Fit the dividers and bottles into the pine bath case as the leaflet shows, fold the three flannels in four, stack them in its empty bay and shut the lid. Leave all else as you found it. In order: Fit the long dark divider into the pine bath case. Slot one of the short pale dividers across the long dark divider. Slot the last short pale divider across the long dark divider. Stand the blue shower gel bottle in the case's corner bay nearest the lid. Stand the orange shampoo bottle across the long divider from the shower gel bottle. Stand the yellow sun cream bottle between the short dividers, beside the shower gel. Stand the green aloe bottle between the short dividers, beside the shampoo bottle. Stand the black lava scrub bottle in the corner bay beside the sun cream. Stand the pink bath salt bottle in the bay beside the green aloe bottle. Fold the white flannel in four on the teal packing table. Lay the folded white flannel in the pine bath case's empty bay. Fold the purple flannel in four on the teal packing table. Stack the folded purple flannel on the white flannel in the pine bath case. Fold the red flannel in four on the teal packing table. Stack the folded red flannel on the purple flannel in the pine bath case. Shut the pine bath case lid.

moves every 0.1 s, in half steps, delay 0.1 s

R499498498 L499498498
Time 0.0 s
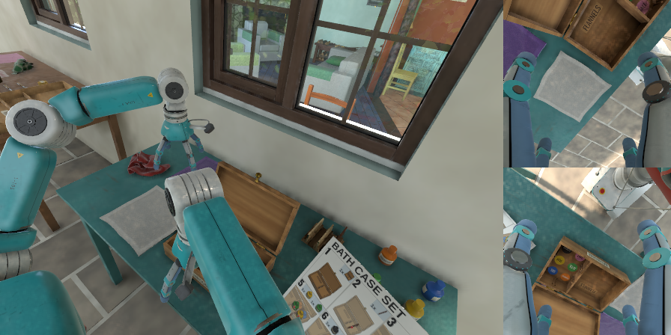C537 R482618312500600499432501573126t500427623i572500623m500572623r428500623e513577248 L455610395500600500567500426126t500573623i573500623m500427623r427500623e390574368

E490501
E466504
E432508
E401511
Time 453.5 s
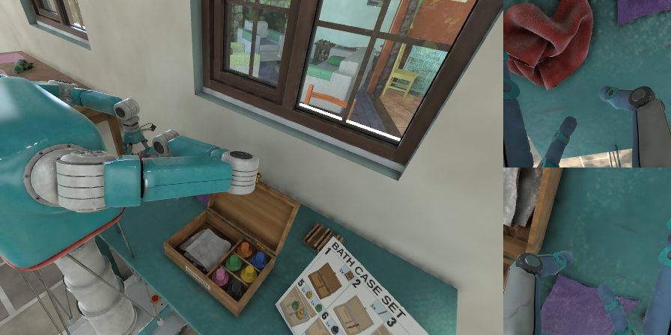C537 R441663413500600500449500586042t500470623i595500609m500525623r404500609e498597369 L390666469501600499600499494039t500526623i596500608m500474623r405500609e317610489

R501512522499520498500t500510498i499500501m500491497r502500501 L558520504501490502500
R503512520500520500500t500500502i502500498m500509503r499500499 L558520507502488499500r497500497
R503512520500520500500i501500499r498500498 L558520507502488499500
R505512521502520499500r498500498 L558520507502488499500
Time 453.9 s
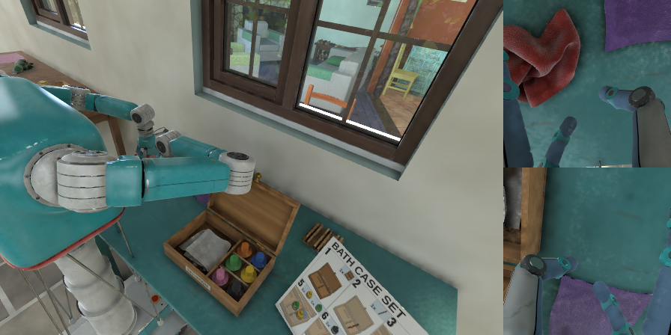C537 R441666418500600499463501593031t500476622i595500609m500520621r407500612e496600371 L402671471499600500600501503039t500526623i596500608m500474623r406500610e330613487

R505512521502520499500r497500497 L556522508500488500500r498500498
R505512521500518500500 L553524508499488498500
R505514521500516500500r497500497 L546528506500490497500
R504516519500514500500 L541534505502492499500
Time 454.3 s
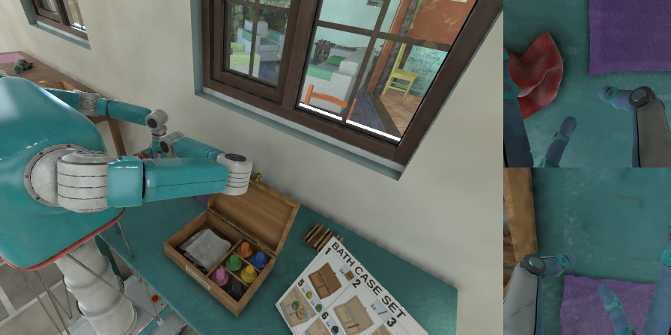C537 R443670423500600499476501597039t500474623i596500608m500526623r408500612e494603373 L415676472500600499599500511039t500526623i596500608m500474623r406500611e342616483

R504518519501512502500 L531540502r498500498
R506518518501508502500 L521542502500498500500
R503516515500506500500 L513538501
R501512512 L507530500r498500498
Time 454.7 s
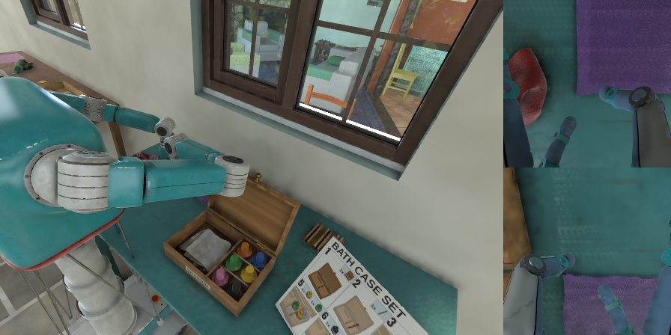C537 R444674427500600500484500599040t500473624i596500608m500526623r408500613e492605374 L421685473499600500599501515039t500526623i596500608m500474623r407500611e349618478

R500508507502502499500 L503520500502500499500
R502504503 L502512499
L500504497r498500498
hold
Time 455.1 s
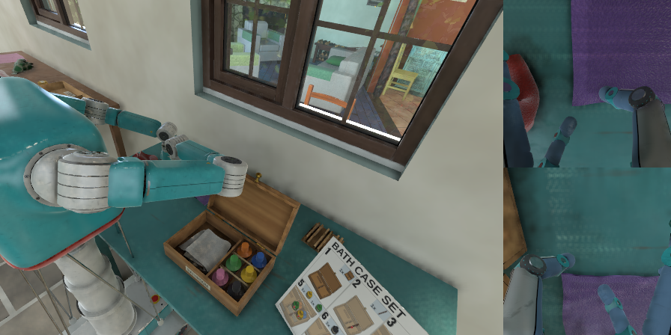C537 R444676429500600500485500599040t500473624i596500608m500526623r408500613e491607375 L422690473500600500599500514039t500526623i596500608m500474623r408500612e351620476

Lr498500498
Lr498500498
hold
hold
Lr496500497
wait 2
L499498498r497500497
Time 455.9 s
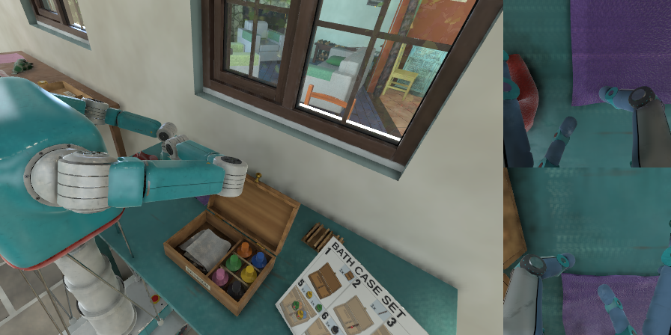C537 R444676429500600500485500599040t500473624i596500608m500526623r408500613e491607375 L422690473500600500599500514039t500526623i596500608m500474623r408500613e351621476

L499502498r497500497
L499508498r497500497
L499512498r498500498
L500518497
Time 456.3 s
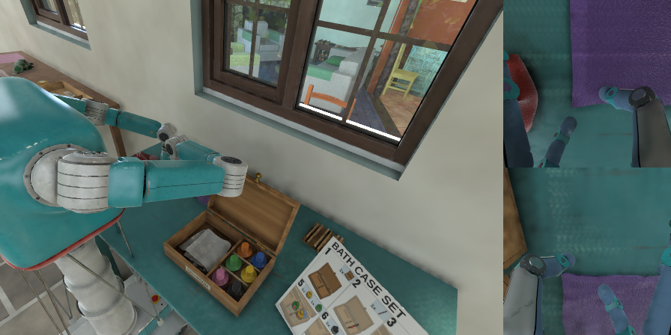C537 R444676429500600500485500599040t500473624i596500608m500526623r408500613e491607375 L422691473500600500599500515039t500526623i596500608m500474623r407500612e351621475

L500522497
L500518497r498500498
L500514497r496500496
L500510497
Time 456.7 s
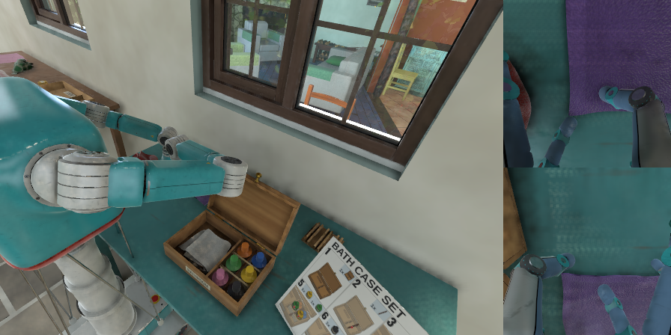C537 R444676429500600500485500599040t500473624i596500608m500526623r408500613e491607375 L422696473500600500599500515039t500526623i596500608m500474623r408500613e352623473

L499504498
hold
L499498498
L499498498500498500500
hold
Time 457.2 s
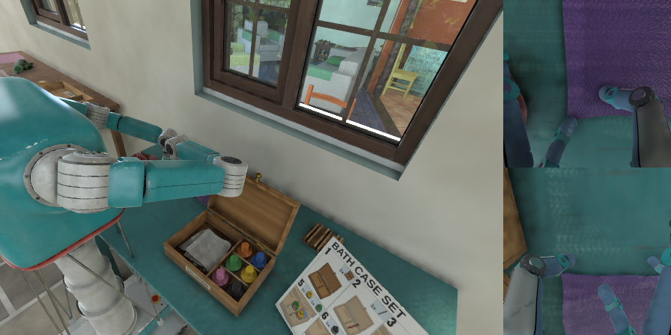C537 R444676429500600500485500599040t500473624i596500608m500526623r408500613e491607375 L422697473500600500599500515039t500526623i596500608m500474623r408500612e352623473

hold
hold
L500498500
L500502500
L499502498
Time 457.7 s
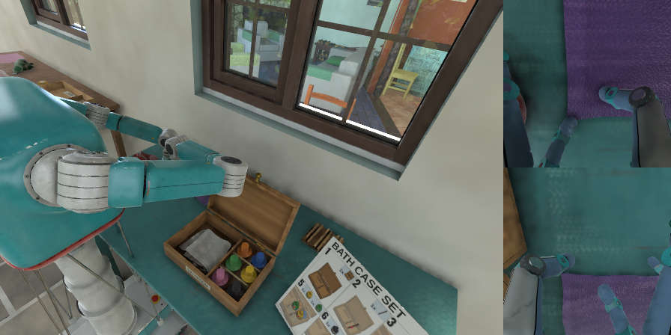C537 R444676429500600500485500599040t500473624i596500608m500526623r408500613e491607375 L422698473500600500599500515039t500526623i596500608m500474623r408500612e352624473

L499502498
L499502498
Lm500499500
hold
L499502498
Lt500501501
hold
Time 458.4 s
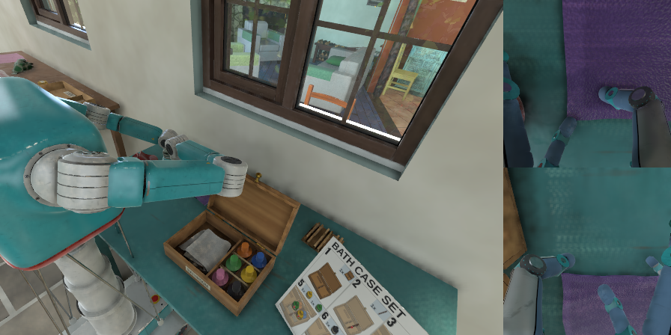C537 R444676429500600500485500599040t500473624i596500608m500526623r408500613e491607375 L422698473500600500599500515039t500526623i596500608m500474623r408500612e353624472

hold
Lt500496500m500504500
Lt500495500
hold
Lt500495500m500504500
Lt500495500m500504500
Lt500495500m500504500
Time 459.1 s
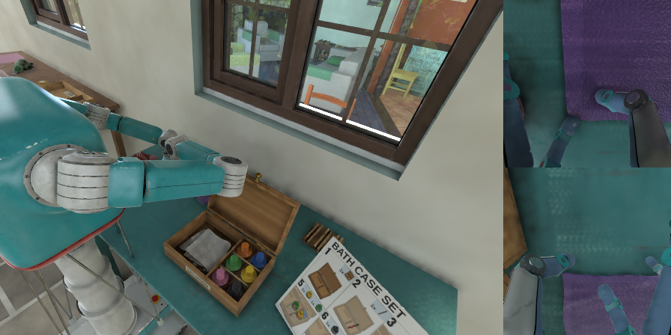C537 R444676429500600500485500599040t500473624i596500608m500526623r408500613e491607375 L423698473500600500599500515029t500520623i596500608m500478623r408500612e353624472

Lt500495500m500504500
Lt500495500m500504500
Lt500495500m500504500
Lt500495500m500504500
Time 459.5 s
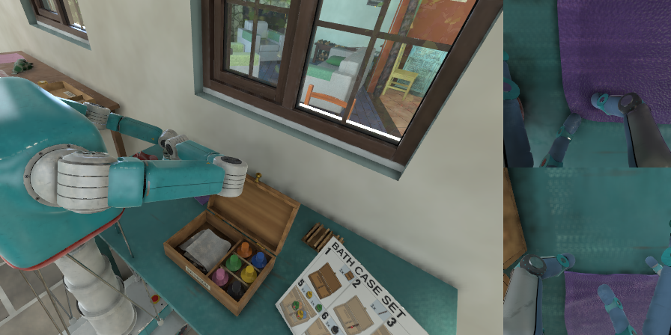C537 R444676429500600500485500599040t500473624i596500608m500526623r408500613e491607375 L423698473500600500599500515019t500515623i596500608m500482623r408500612e353624472

Lt500495500m500504500
Lt500495500m500504500
Lt500495500m500504500
Lt500495500m500504500
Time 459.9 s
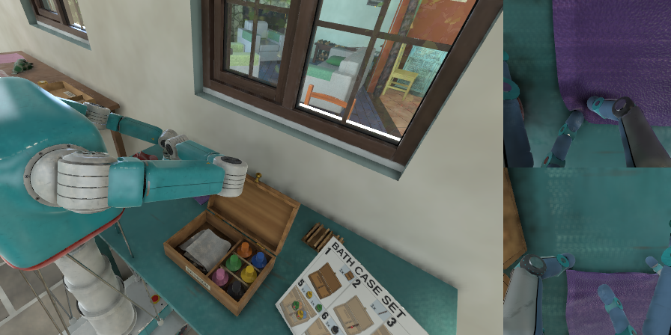C537 R444676429500600500485500599040t500473624i596500608m500526623r408500613e491607375 L423698473500600500599500515010t500509623i596500608m500486623r408500612e353624472

Lt500496500m500504500
Lt500495500m500504500
Lt500495500m500504500
Lt500495500m500505500
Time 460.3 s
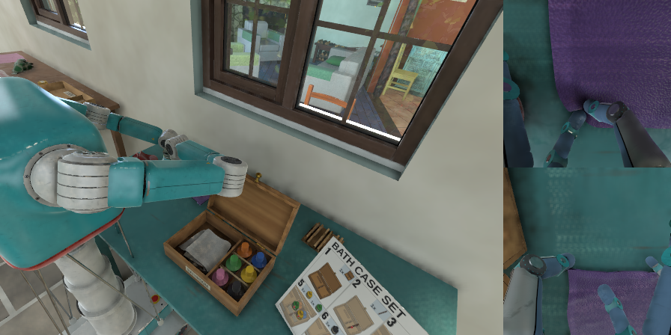C537 R444676429500600500485500599040t500473624i596500608m500526623r408500613e491607375 L423698473500600500599500515001t500504623i596500608m500489623r408500612e353624472

Lt500497500m500505500
Lt500500499m500506499
Lt500494497m500508496
Lt500485491i498500502m500520488r498500498
L497502500t500478485i495500504m500528478r501500501
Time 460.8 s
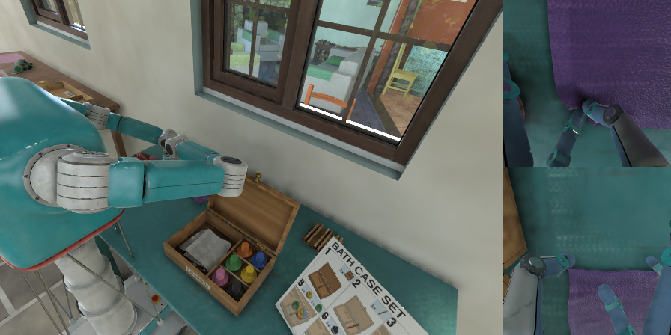C537 R444676429500600500485500599040t500473624i596500608m500526623r408500613e491607375 L422698473500600500599500515000t500501623i596500608m500493624r408500612e353624472

Lt500477483i493500505m500530475r503500503
Li494500505r504500503
Li495500504r504500503
Li494500504r504500503
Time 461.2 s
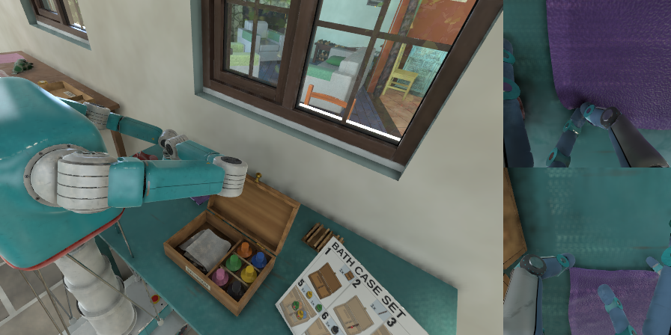C537 R444676429500600500485500599040t500473624i596500608m500526623r408500613e491607375 L422698473500600500599500515000t500499623i590500613m500492623r412500615e353624472

hold
Li495500503
L497504500i494500503
Li494500503
L497502500i494500503
Li494500503
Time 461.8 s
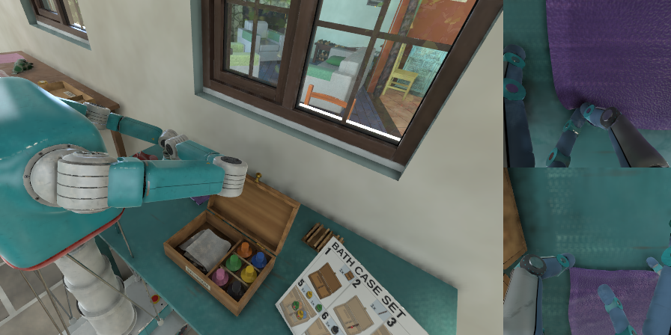C537 R444676429500600500485500599040t500473624i596500608m500526623r408500613e491607375 L422698473500600500599500515000t500499623i580500620m500492623r415500618e353624472

Li496500502
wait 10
L496496498
L493496498
L490494497500502500500
